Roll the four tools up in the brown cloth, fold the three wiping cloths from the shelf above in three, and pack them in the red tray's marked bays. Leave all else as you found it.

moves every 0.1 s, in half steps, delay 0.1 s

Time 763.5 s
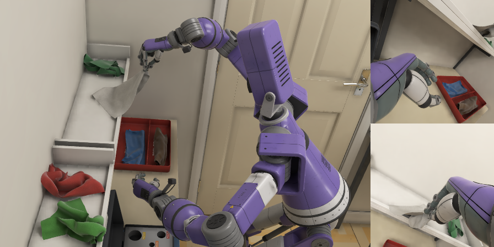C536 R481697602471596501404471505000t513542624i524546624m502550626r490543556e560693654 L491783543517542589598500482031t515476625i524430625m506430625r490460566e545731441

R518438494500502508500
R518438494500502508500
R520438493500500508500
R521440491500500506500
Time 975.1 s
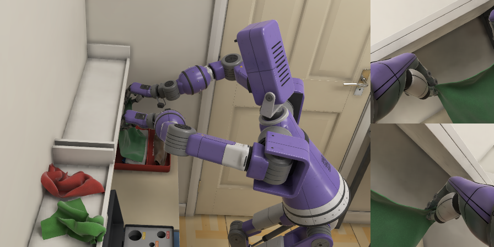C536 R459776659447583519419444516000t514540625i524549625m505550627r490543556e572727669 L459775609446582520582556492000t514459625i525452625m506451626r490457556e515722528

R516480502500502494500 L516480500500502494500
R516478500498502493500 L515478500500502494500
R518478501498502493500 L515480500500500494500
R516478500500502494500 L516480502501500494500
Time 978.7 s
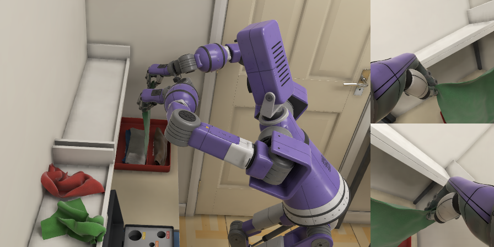C536 R484754659475595518410470533000t514540625i524549625m505549627r490543556e587711674 L481750610473593524595530490000t514459625i525452625m507451626r490457556e515704521

hold
hold
hold
hold
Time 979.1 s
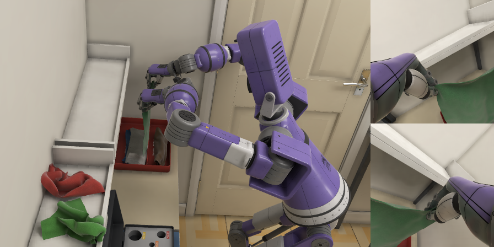C536 R484754659475595518410470533000t514540625i524549625m505549627r490543556e587711674 L481750610473593524595530490000t514459625i525452625m507451626r490457556e515704521

hold
hold
hold
hold
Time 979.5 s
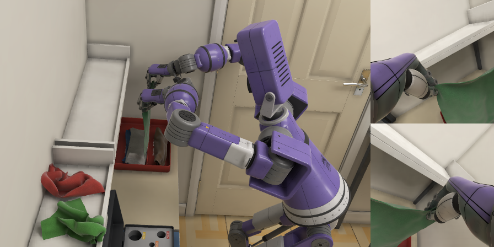C536 R484754659475595518410470533000t514540625i524549625m505549627r490543556e587711674 L481750610473593524595530490000t514459625i525452625m507451626r490457556e515704521

hold
hold
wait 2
R498502501 L498502500
R496506501 L498506500
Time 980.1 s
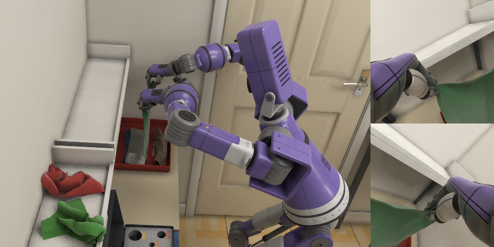C536 R484754659475595518410470533000t514540625i524549625m505549627r490543556e587711674 L481750610473593524595530490000t514459625i525452625m507451626r490457556e515704521

R493510502 L496512501
R491512502500498498500 L495514503
R489514503 L495516505e500504506
R489518501 L497518503e500504506
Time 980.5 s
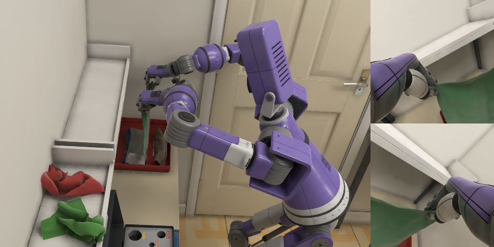C536 R483756660476595518410471532000t514540625i524549625m505549627r490543556e586711674 L481752610473593524595530490000t514459625i525452625m507451626r490457556e515705521

R491520502500500502500 L498520501
R493520502 L496520501500500502500
R495520503501500502500 L494518500
R496520501 L493514502501500504500
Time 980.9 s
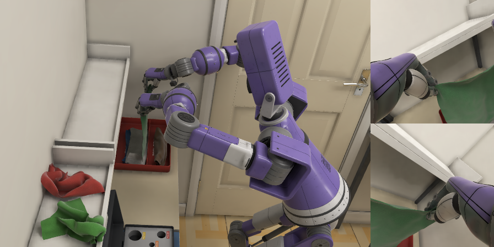C536 R481760660475595518410470532000t514540625i524549625m505549627r490543556e585713674 L480756611472593523595531490000t514459625i525452625m507451626r490457556e515706522

R494518500501498504500 L489512501501500504500
R490514499501498504500 L487510501499500506500
R488510499501498504500e494500499 L488508499
R486508498501498504500e489494495 L488508499499500506500
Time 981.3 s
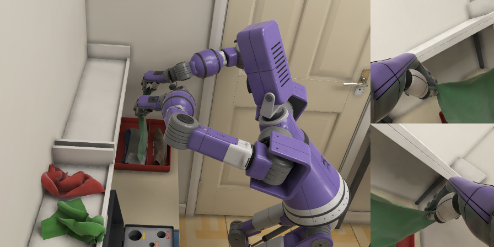C536 R479763660473594519410468531000t514540625i524549625m505549627r490543556e584715674 L477758611469592523594534490000t514459625i525452625m507451626r490457556e514708522

R485508500503500505500e490500498 L486508498
R486508498503498505500e492506498 L488510499499500504500
R486508498500498506500 L488508499500500506500
R488508499501498504500 L490512499
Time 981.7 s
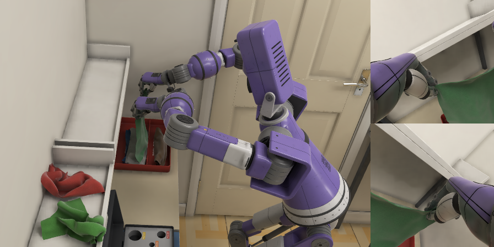C536 R476765660469593520411464529000t514540625i524549625m505549627r490543556e582715673 L475760611467592522593536490000t514459625i525452625m507451626r490457556e514709523

R488508499501498504500 L490512499501498504500
R487508501503498505500 L488510499499498504500
R487510501503498505500 L490510499499500506500
R488510499500498506500 L490512499500500506500
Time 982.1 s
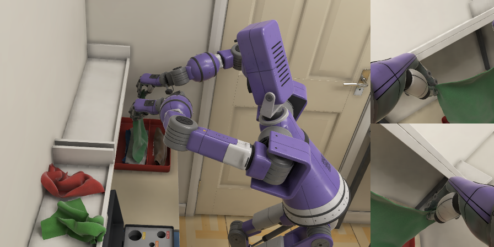C536 R474766660466592520412461528000t514540625i524549625m505549627r490543556e580716672 L472762610463590522591539491000t514459625i525452625m506451626r490457556e514711523

R486510498500496506500 L490512499501500504500
R488510499 L488512499501500504500
R488510499501498504500 L487510501499500506500
R488510499503498505500 L490512499499500506500
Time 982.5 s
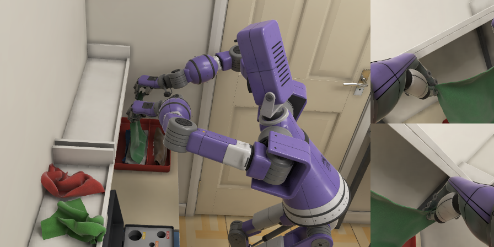C536 R471768660463591520413458526000t514540625i524549625m505549627r490543556e579717672 L470765610460589522590543491000t514459625i525452625m506451626r490457556e514713524

R487510501503498505500 L490512499
R487510501501498504500 L490512499501500504500e501502504
R488510499500496506500 L490510499500498506500
R488512499500496506500 L490510499
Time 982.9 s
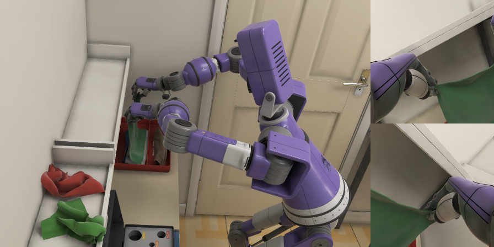C536 R468770660459589520414455524000t514540625i524549625m505549627r490543556e577719671 L468767610457588522589546491000t514459625i525452625m506451626r490457556e514715524

R488510499 L490514499499500504500
R488510499501498504500 L488512499499500506500
R488510499501498504500 L490512499
R490510499500496506500 L490512499499498506500
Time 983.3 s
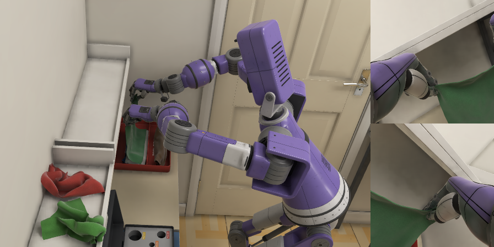C536 R465772660456587520415452522000t514540625i524549625m505549627r490543556e576721671 L465769610454586521587549491000t514459625i525452625m506451626r490457556e514716526

R488510499500496506500 L490512499
R488512499503498505500 L490512499500500506500
R488512499503498505500 L490512499
R488510499501498504500 L490512499499500504500
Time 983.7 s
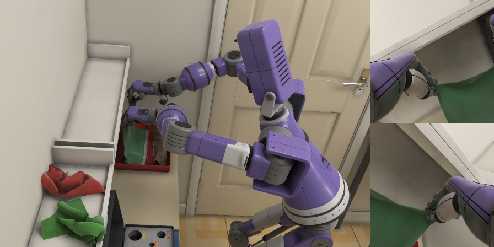C536 R463775659452586520416449520000t514540625i524549625m505549627r490543556e574723670 L463772610451585521585552491000t514459625i525452625m506451626r490457556e514718526

R490510499501496504500 L490512499499498506500
R489510501501496504500 L490512499
R490510499501498504500 L490510499501500504500
R490508499501498504500 L492508500499500504500
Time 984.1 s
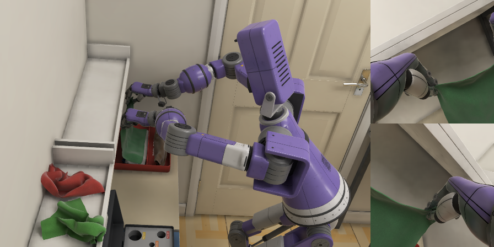C536 R460777659449584520418446517000t514540625i524549625m505549627r490543556e573726669 L461774610448583520584554492000t514459625i525452625m506451626r490457556e514721528

R494504500 L496506499
R496504501 L496504499500500502500
R498502500500500502500
L498502500
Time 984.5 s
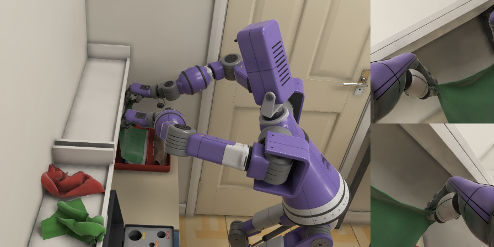C536 R459778659448583519418445517000t514540625i524549625m505549627r490543556e572727669 L460775610447582520583556491000t514459625i525452625m506451626r490457556e515722528

hold
hold
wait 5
R502502500 L502502500
R502504500500500498500 L504506501500500498500
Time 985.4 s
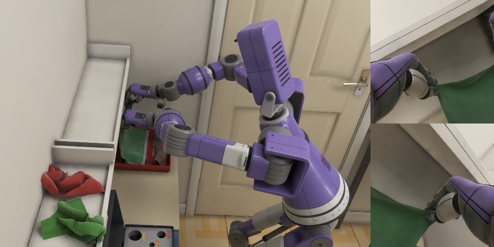C536 R459778659447583519419444517000t514540625i524549625m505549627r490543556e572728669 L460775610447582520583556491000t514459625i525452625m506451626r490457556e515722528

R504508499499500496500 L506510501499500496500
R506510500500498494500e496490499 L506510500499500496500
R508512500500498494500 L508512500499500496500
R510514501500500494500 L510516501500500494500
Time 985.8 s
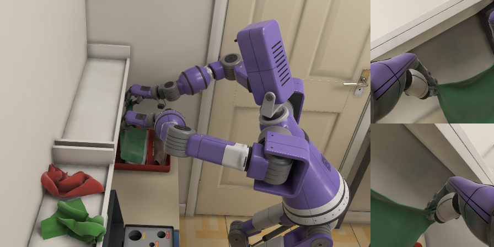C536 R460780659450584519417447516000t514540625i524549625m505549627r490543556e572727669 L461777610449584520584554491000t514459625i525452625m506451626r490457556e515723528

R510516501500500494500 L510518501500500494500
R510514502500500494500 L510516501500498494500
R510514502498498493500 L510514501500498494500e500514500
R510514501498498493500 L510514502500500494500e499518496
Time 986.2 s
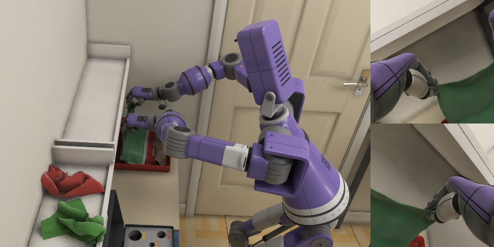C536 R462783659453587518415451517000t514540625i524549625m505549627r490543556e572726669 L463780610452586519586550492000t514459625i525452625m506451626r490457556e515724528

R512514501500500494500 L510514501500500494500e499516496
R511512499500500494500 L511514499498500493500
R512512501500500494500 L513514499500500494500
R512514501498500491500 L512514501500500492500
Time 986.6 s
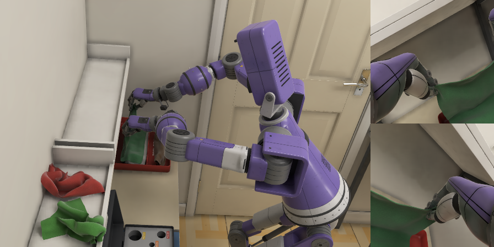C536 R465785659457589517412455517000t514540625i524549625m505549627r490543556e573726669 L465783610457588518589545491000t514459625i525452625m506451626r490457556e515727528

R514514502498500491500 L512512501500500494500
R515512500500500494500 L512510501500500494500
R515510500500500494500 L514512502500500494500
R514510502500500494500 L514512502500500494500
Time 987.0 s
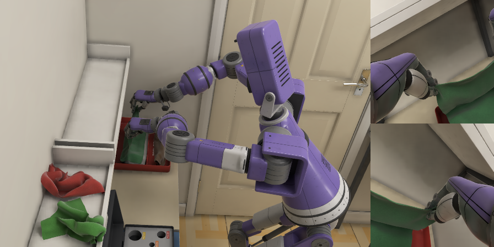C536 R468788660462591517410459517000t514540625i524549625m505549627r490543556e574725670 L468786610461590518591541491000t514459625i525452625m506451626r490457556e515728528

R514510502498500493500 L515512500500500494500
R514512502498500493500 L515512500500500494500
R514510502500500494500 L515512500500500494500
R515512500500500494500 L514512502498500493500
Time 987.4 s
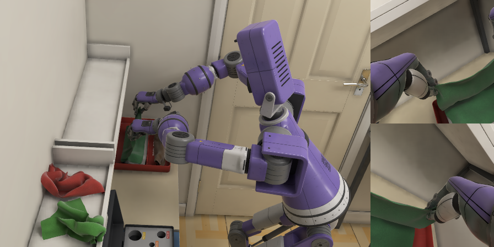C536 R471790660466593515408464517000t514540625i524549625m505549627r490543556e575725670 L471789610465592518592537491000t514459625i525452625m506451626r490457556e515730528

R515512500498500493500e500488500 L514510502498500493500
R515512500498500493500e500490500 L514510502500500492500
R513510499500500494500 L515512500500500492500
R516512500500500494500 L515514500500500494500
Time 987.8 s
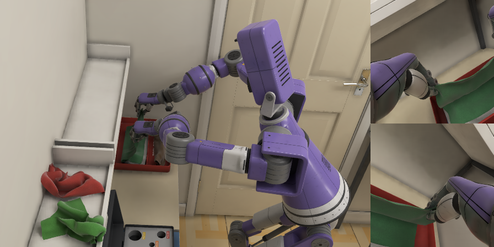C536 R474793660470594514407468518000t514540625i524549625m505549627r490543556e576723671 L474791610470594517594532491000t514459625i525452625m506451626r490457556e515730528

R514510502500498494500 L514512502500500494500
R514510502498500493500 L514512502500500494500
R514512502498500493500 L515510500500500494500
R514512502500500494500 L515510500500500494500
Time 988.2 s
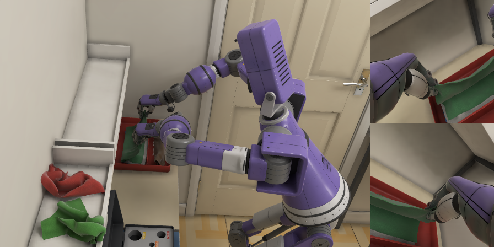C536 R477795660475596514406472518000t514540625i524549625m505549627r490543556e577723671 L478794611474595517596528491000t514459625i525452625m506451626r490457556e515732528

R514510502500500494500 L515512500500500494500e500498502
R515510500500500494500 L514512502500500494500
R514510502500500494500 L512510501500500494500
R512508501500500494500 L510506501500500494500
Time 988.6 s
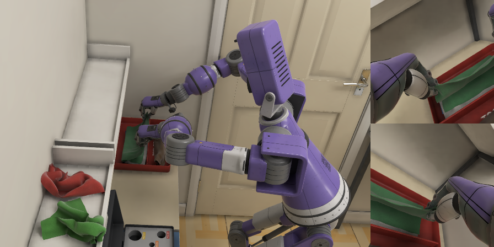C536 R480797660479597513404476518000t514540625i524549625m505549627r490543556e578723672 L481796611478596516597524491000t514459625i525452625m506451626r490457556e515732528

R508506500499500496500 L508508500
R504504499499500498500
L504502501
L502500500
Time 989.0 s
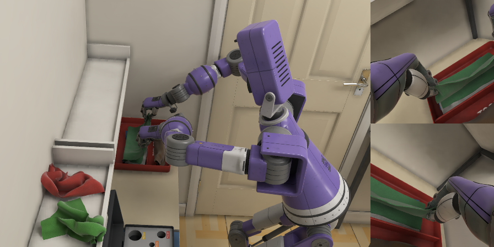C536 R482799660481597513404479518000t514540625i524549625m505549627r490543556e578723672 L482797611480597516597522490000t514459625i525452625m506451626r490457556e515733528

R500500500
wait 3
R500502500 L498502500500500498500
R500504500500500498500 L498504500
R498508500499500496500 L496508499499500496500
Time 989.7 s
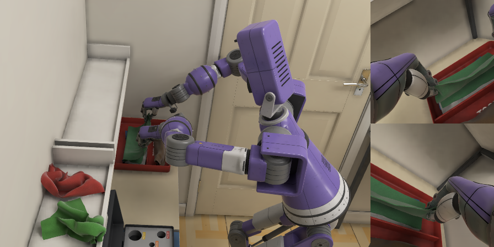C536 R482799660481597513404479518000t514540625i524549625m505549627r490543556e578723672 L482797611481597516597521491000t514459625i525452625m506451626r490457556e515733528

R496508501 L494508500499500496500
R494510500499500496500 L492510500499500496500
R492510500499500496500 L492510500500500494500
R490510499499500496500 L490512499500500494500
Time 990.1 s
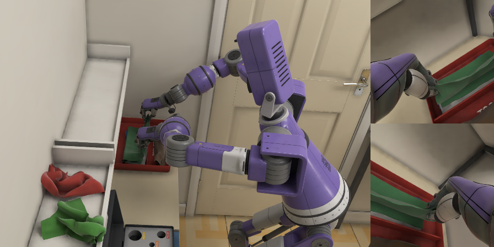C536 R481801660484598512403482518000t514540625i524549625m505549627r490543556e576723671 L481799611484597516598518490000t514459625i525452625m507451626r490457556e516733528

R489510501499500496500 L488510499499500496500
R489510501499500496500 L488510499499500496500
R487508501499500496500 L485508500
R485508500 L485508500501502496500
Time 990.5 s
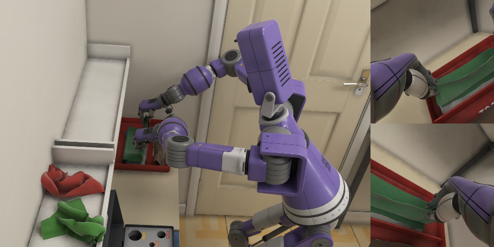C536 R479803660487599511403485518000t514540625i524549625m505549627r490543556e573723669 L479801610487598515598514490000t514459625i525452625m507451626r490457556e516735529

R485508500499500496500e485510492 L484508500501502496500
R486510498e484508492 L484510498499500496500e502516499
R487510501501500496500e484504490 L485510500499500496500e504522499
R487508501501500496500 L485510500499500496500e506522500
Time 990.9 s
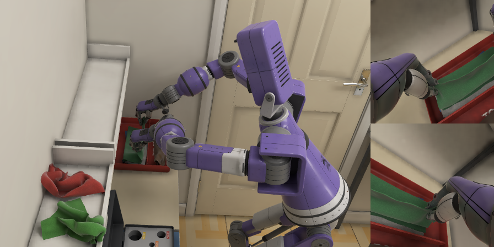C536 R476805660490599511402488518000t514540625i524549625m505549627r490543556e569724668 L476803610490598515599511490000t514459625i525452625m507451626r490457556e516736529

R488510499499500496500 L486510498501500496500e504518501
R487512501 L488512499501500496500e504518501
R489512501499500498500 L486514498e505522503
R489512501499500496500 L487512501499500498500e507520504
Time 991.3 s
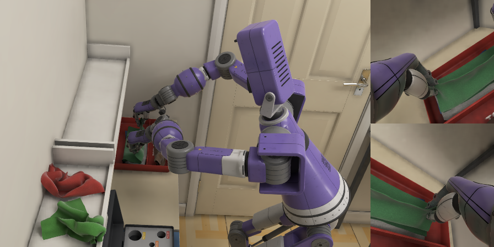C536 R474807660492599510402491518000t514540625i524549625m505549627r490543556e566724665 L473806610493599515599508490000t514459625i525452625m507451626r490457556e517741529

R488512499 L487512501499500496500e507518506
R488512499501500496500 L488514499e505514505
R490512499 L486514498500498498500e507516504
R489512501499500498500e490514491 L488514499500500498500e507516506
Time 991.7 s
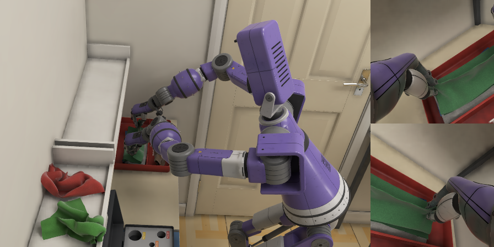C536 R472809660495599510402493518000t514540625i524549625m505549627r490543556e562725663 L470808610495599514599506489000t514459625i525452625m507451626r490457556e518744530

R492514500499500496500e492518492 L488514499501500496500e509518506
R492510500 L490512499e507516506
R492508500500500498500 L492510500499500498500e508514508
R494508500 L494506500499500498500
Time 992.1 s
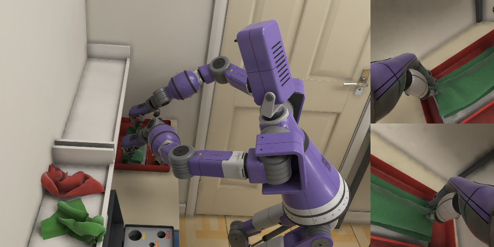C536 R470812660497599510402496518000t514540625i524549625m505549627r490543556e560728661 L468811610497599514599504490000t514459625i525452625m507451626r490457556e520748531

R496504501499500498500 L496504501
R498502500
hold
R500500500
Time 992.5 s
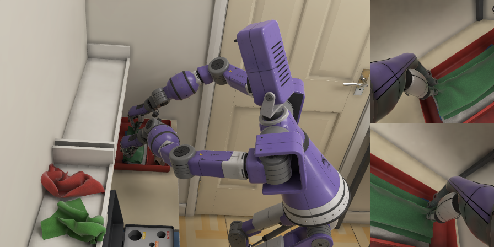C536 R469813660499600509402497518000t514540625i524549625m505549627r490543556e559728660 L467812610499599514599503490000t514459625i525452625m507451626r490457556e521749532

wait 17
Rt502515494i498495498m501493495r500499501 Lt502486495i497505498m499506496r500500501
Rt501500498i500507501m502506498r500499505 Lt501500498i500493501m500494498r500501505
Rt500486499i501517500m501520500r500497509 Lt501514500i501484501m500485499r500503507
Rt500482500i500518500m499517499 Lt501517500i500480500m500484499r500501506
Rt500483500i500516499m499516499r500499505 Lt501517500i500483498m500484500r500501506
